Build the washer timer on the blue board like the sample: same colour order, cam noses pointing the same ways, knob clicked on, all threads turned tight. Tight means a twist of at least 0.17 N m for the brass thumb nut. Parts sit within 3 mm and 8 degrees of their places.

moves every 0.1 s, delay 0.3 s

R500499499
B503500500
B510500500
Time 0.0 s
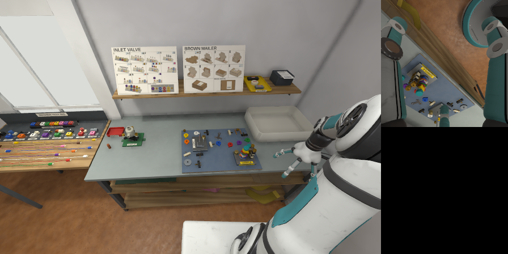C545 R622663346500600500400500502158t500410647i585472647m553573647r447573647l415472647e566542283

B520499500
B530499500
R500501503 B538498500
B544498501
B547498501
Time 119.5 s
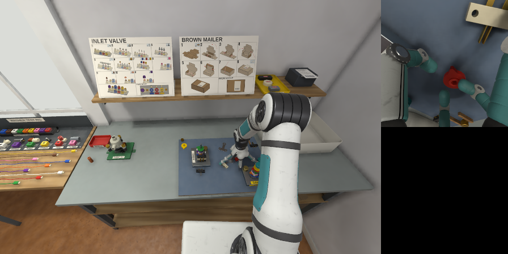C545 R573708384515599504508495600044t500470633i613463629m518524633r482525633l387463629e554563322

R491498518500484500500
R496499509500492500500
R499498503
R500499499
hold
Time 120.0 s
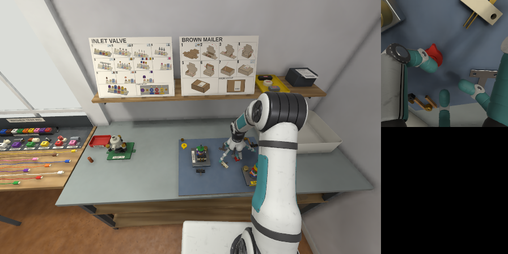C545 R568704395513599508473496596044t500470633i613463629m518524633r482525633l387463629e552565323

hold
R501499499
R501503499
R501510499
R501515499501500501500
R501514500
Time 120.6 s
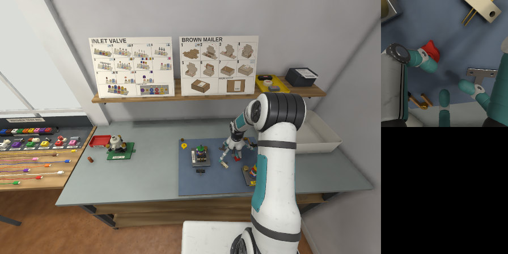C545 R568704396513599509471496596044t500470633i613463629m518524633r482525633l387463629e552565324

R501509499
R501503499
R504500498
R509499496
R514499494
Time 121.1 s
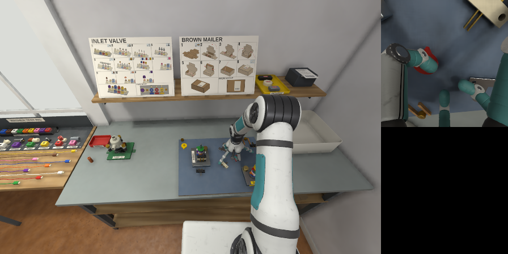C545 R568711396512599509471495596044t500470633i613463629m518524633r482525633l387463629e553569327

R516499493
R515499493
R514499493
R511499495
R506499497
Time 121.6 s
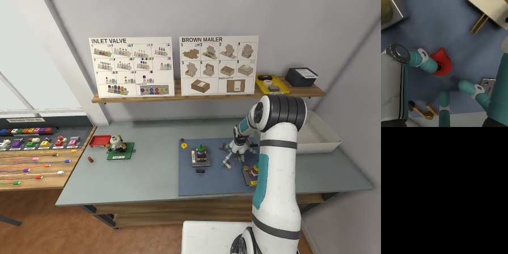C545 R574711393512599509471495596044t500470633i613463629m518524633r482525633l387463629e556568326

hold
hold
hold
R500487499500503500500t500501500
R500473499500507501500t500504499i498501502m498498499r502498499l501500501
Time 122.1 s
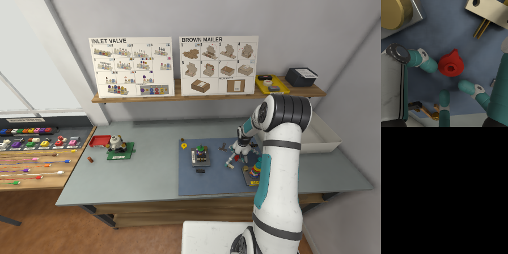C545 R577711392512599509471495596044t500470633i613463629m518524633r482525633l387463629e558568325

R499459498501514503500t500502500i500500501r501498500l501500500
R498452496501522505500t500502499m499499499r501499499
R496449495500527505500t500500501m499499500r501498500l499500499
R493451493499530505500r501499500l496499496
R486457487499531506500l496499496
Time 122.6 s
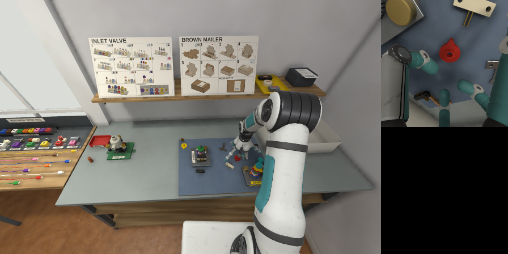C545 R577695391510599508491493599040t500473632i613463629m516523632r483523633l390464632e556559317

R480466480499532506500l496499496
R474486475499531505500t500500499
R472509473498529504500
R477532477498525503500
R484546485498520503500
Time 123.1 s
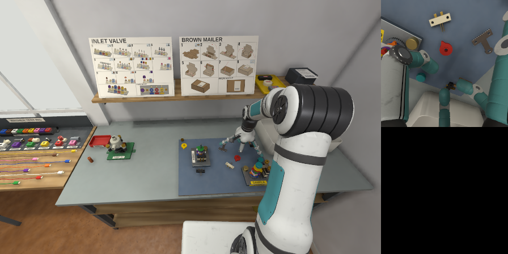C545 R569676385504600503543495590039t500473633i612464630m516522633r484522633l390464631e553550306

R491553491499511502500
R496552494
R499541496
R500527498
R500513498
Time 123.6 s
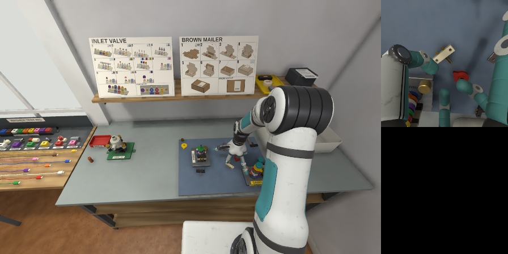C545 R559697376500600499571500570038t500473632i612464630m516522633r484522633l389464631e551554311

hold
hold
hold
R501507501
R502514501
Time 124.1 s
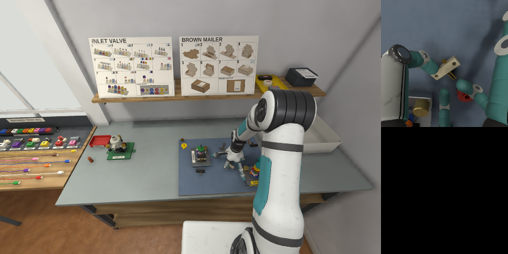C545 R559708375500600500571500570038t500473632i612464630m516522633r484522633l389464631e552560319

R502515500
R501512499
R500506499
hold
hold
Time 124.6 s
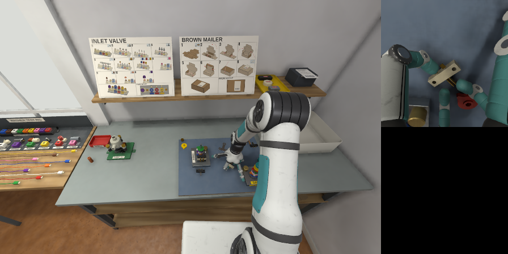C545 R559714376500600500571500570038t500473632i612464630m516522633r484522633l389464631e553564323

R501499499
Rt500501500m499498500r501499500l498499498
Rt500505500m497496500r503496500
Rt500508500m495493500r505493500
Rt500510500m494491500r506491500
Rt500511500m494491500r507491500
Rt500501499m499498498r501498498l499500499
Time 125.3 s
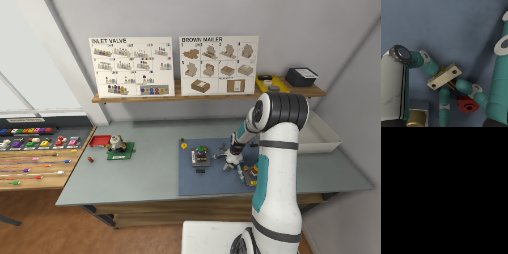C545 R559714376500600500571500570035t500474632i612464630m515521633r485521633l389464631e553564323

Rt500501498i499500501m498498497r501498497l501500501
Rt500502496i495501504m497497495r503497495l505502504
Ri492502506m497497498r503498498l507502506
R501493499t500503498i493502506m497497498r503498498l507502505
R501487499t500503499i494502505l506502505
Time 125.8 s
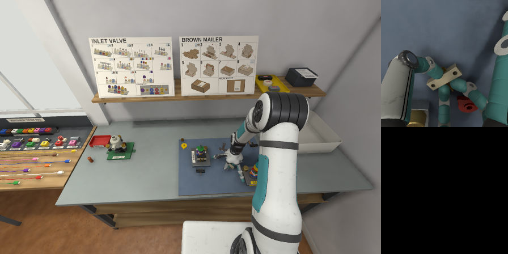C545 R559714376500600500571500570018t500483632i611464631m510513632r489514632l389464631e553564323

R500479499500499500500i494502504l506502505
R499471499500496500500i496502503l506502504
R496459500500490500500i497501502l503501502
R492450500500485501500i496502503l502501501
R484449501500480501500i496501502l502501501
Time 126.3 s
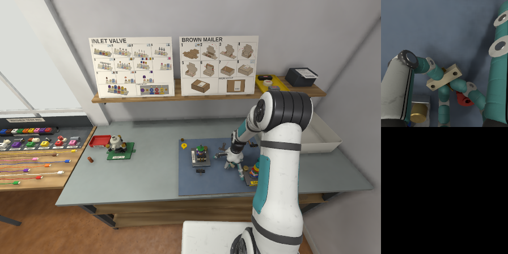C545 R559709376500600500571500571017t500484631i602467639m510513632r489513632l398467638e552561320

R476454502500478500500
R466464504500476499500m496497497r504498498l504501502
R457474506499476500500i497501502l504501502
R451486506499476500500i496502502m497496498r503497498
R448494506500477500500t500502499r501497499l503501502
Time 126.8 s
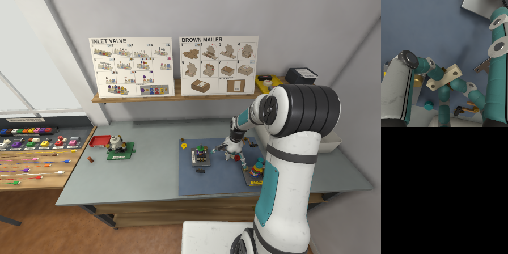C545 R551683377500600501543499590017t500484631i596469642m510513632r489513632l404469642e546548304

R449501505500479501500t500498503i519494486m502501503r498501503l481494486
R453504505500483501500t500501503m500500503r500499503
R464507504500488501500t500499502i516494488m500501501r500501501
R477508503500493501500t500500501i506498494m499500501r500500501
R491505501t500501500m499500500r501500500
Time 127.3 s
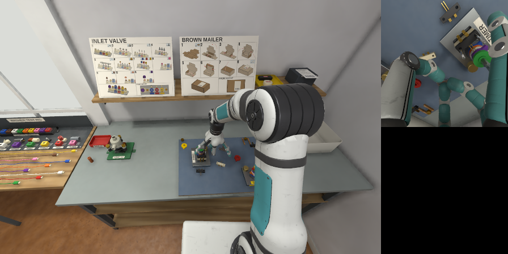C545 R526678380501600500505500600009t500487630i596469642m507510631r492510631l404469642e538549304

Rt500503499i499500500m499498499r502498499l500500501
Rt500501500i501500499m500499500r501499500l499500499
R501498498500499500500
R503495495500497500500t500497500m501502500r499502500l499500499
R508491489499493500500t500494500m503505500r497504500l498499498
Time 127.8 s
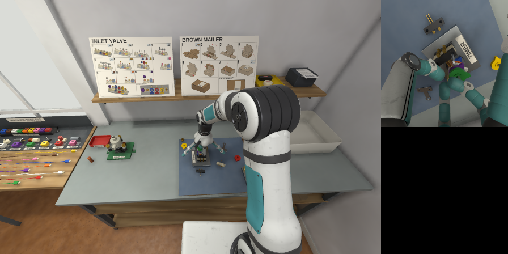C545 R515681382500600500493500600008t500488632i611464630m507510632r493510632l387463629e533551307

R515494479498483501500t500493500m504507500r496506500
R520501471498472502500r496505500l497499497
R522507469497465503500t500497500l497499497
R521509471497463503500
R519513475497462504500
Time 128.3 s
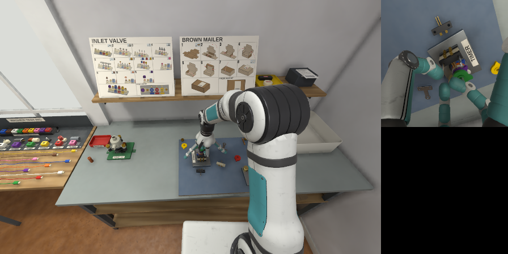C545 R519680375499600498474502597020t500482632i612464629m510514632r490514632l390464631e536548302

R517518476497461504500
R515523479497461504500
R513527482497462505500
R510530487498465505500
R507531491499469505500
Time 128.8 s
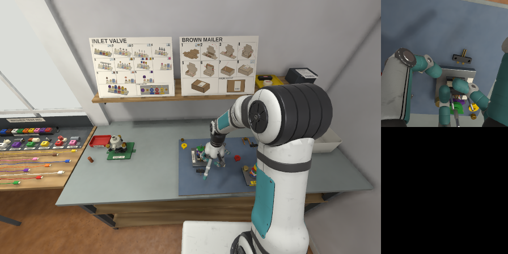C545 R529687361496600491418502557025t500480632i612464629m512517633r488516632l389464631e540548303

R504526494499478504500
R502518497500487502500
R501509499500494501500
hold
hold
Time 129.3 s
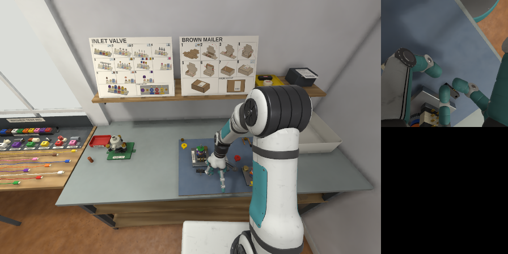C545 R532702356495599485400496508025t500480632i612464629m512517633r488516632l389464631e540553311

hold
R501507499
R501514499
R501515499501500500500
R501511499
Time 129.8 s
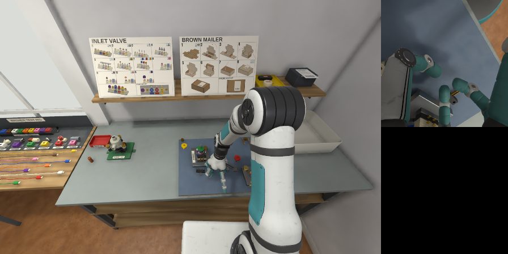C545 R532704356495599485400495503025t500480632i612464629m512517633r488516632l389464631e540555313

R501506498
R500501498
R499499495
R498499491
R497499488
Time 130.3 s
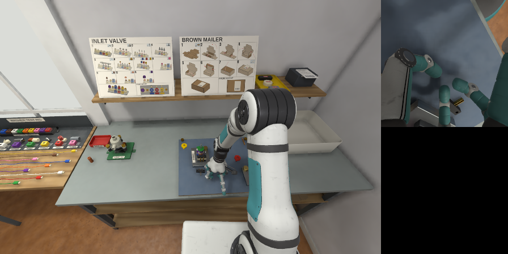C545 R532711356495599486400495503025t500480632i612464629m512517633r488516632l389464631e540559318

R497499488
R497499488
R497499489
R498499494
hold
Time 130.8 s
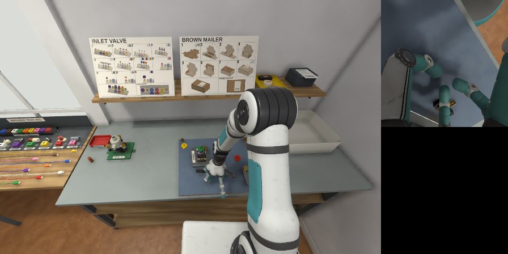C545 R531711351495599486400495503025t500480632i612464629m512517633r488516632l389464631e539557316

R501500499
hold
hold
hold
R501497499
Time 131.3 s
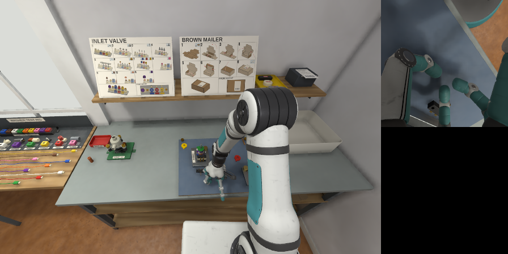C545 R530711349495599486400495503025t500480632i612464629m512517633r488516632l389464631e538557315

R502490501500503499500t500496500m503503500r498503500
R504484504500508498500t500492500m505506500r496506500
R509484512501518497500r496506500
R514488521503528496500m503504500
R516493524503535495500
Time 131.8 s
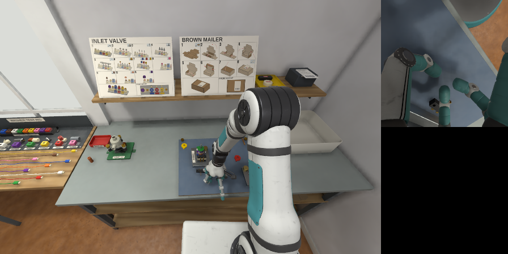C545 R531707350495599486400497508031t500476632i612464629m514519633r486519632l389464631e539555313

R515496524503538495500
R515499523504539495500
R516501523504539496500
R515502523504536497500
R514504521504531498500
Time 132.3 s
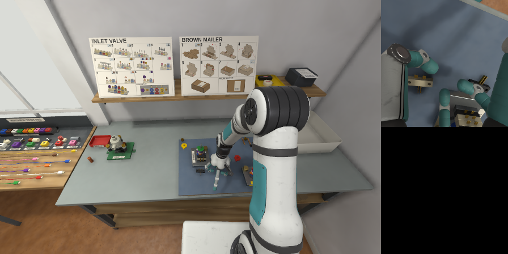C545 R537704362497600493420502560040t500472632i612464629m517523633r484523632l389464631e542554313

R511507516503523498500
R507508509502514499500
R503505504501506500500
hold
R501499499
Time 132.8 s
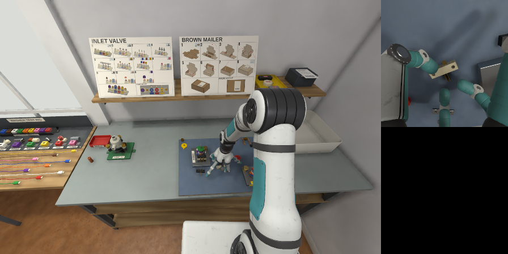C545 R544707373500600499464500593040t500472632i612464629m517523633r484523632l389464631e544558317

hold
R501500499
R501507499
R501513499500499499500
R501515499
R501512500
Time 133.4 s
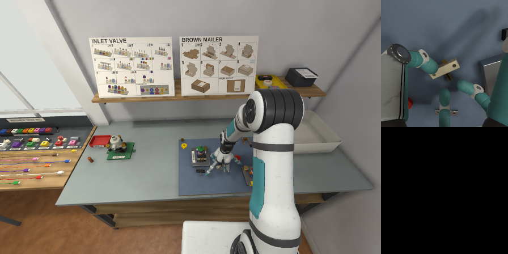C545 R544708373500600500467500594040t500472632i612464629m517523633r484523632l389464631e545559319

R501506499
hold
hold
hold
Rt500502500m499499500r501499500
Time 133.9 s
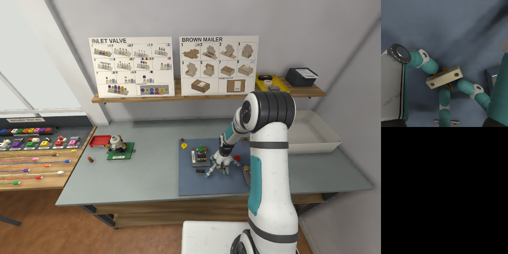C545 R544714373501600500466500594040t500472632i612464629m517523633r484523632l389464631e544563322

Rt500505500m497496500r503496500
Rt500509500m495493500r505493500
Rt500510501m493491500r506491500
Rt500511501m493490500r507490500
Rt500500499m499498499r501498499l499500499
Rt500501497i498500502m498498497r502498497l501500500
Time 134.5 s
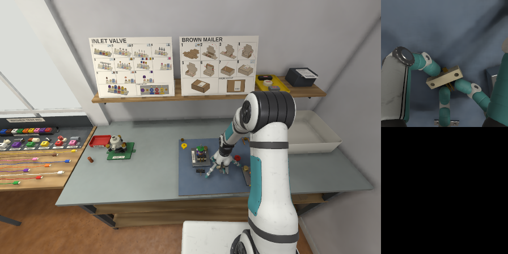C545 R544714373501600500466500594025t500480633i612464629m513517633r488517633l389464631e544563322

Rt500503496i495501504m497497496r503497496l504501503
Ri494502505l506502505
R501494499i494502505r503497498l505502504
R500489499i494502505m497497497l503501503
R500482499i494502505l502501501
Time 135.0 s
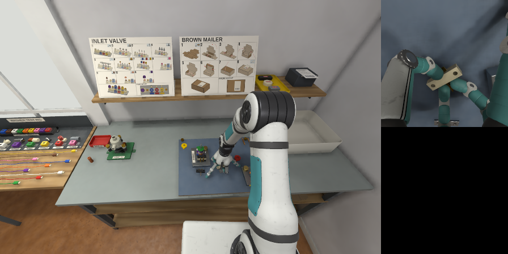C545 R544714373501600500466500594017t500484631i608465632m510513632r490513632l395466636e544563322

R501476499500501500500i494502504r503497497
R501464500500504501500i494502504l502501501
R499454500500506501500t500502499i494502504m496497497l505501503
R491450502500508500500i493502504l506502504
R480454504500509500500i493502504
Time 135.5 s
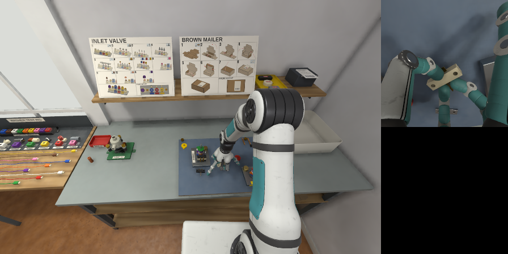C545 R544705373501600500468500595017t500484631i601467639m510513632r490513632l400468640e544559318

R467466509500509500500i494502503r504497497
R457479512500509500500i495502503
R454489513500509500500
R456496511500507501500
R467499508500504501500
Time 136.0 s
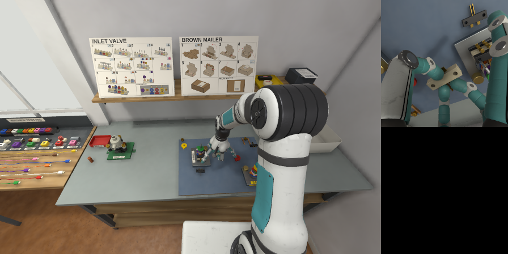C545 R531683378501600501484500599017t500484631i591470644m510513632r490513632l406470644e539549305

R478499505500503501500
R490499502
hold
R501499499
R501499499
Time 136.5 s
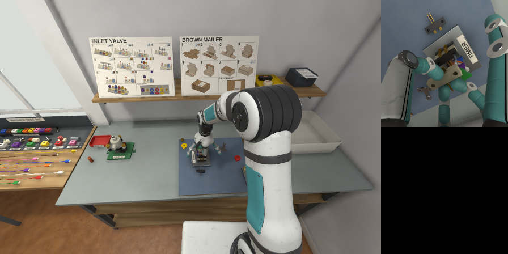C545 R515682382500600500493500600017t500484631i589471645m510513632r490513632l406470644e533551307

R501500499
R501503500497500499500
R501506500495501497500
R501508500
R501508499
hold
R501501499
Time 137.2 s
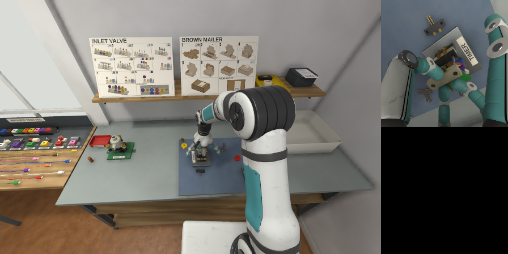C545 R515683382502600496493504600017t500484631i589471646m510513632r490513632l406470644e532553310

hold
R501499499
hold
hold
hold
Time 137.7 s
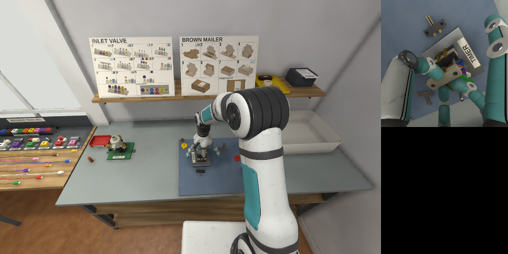C545 R515686382503600496494504600017t500484631i589471646m510513632r490513632l406470644e532555311

R502499499t500502500m495497497r505497497
hold
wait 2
R501509498t500502498r505497496
R501520498
R501523499m495498496
